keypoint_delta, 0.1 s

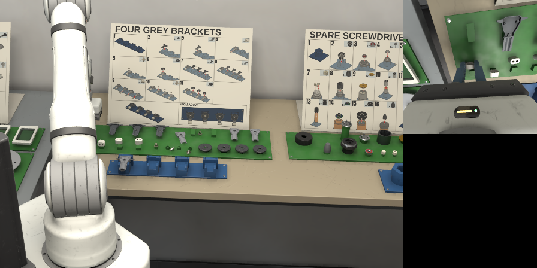R -313 1010 1615, 0 100 0, 100 0 -5, 20. Base. Camera 1024, 1 52 85, 100 -2 0

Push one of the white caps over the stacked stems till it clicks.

R500500500510500499490500500 B500500500
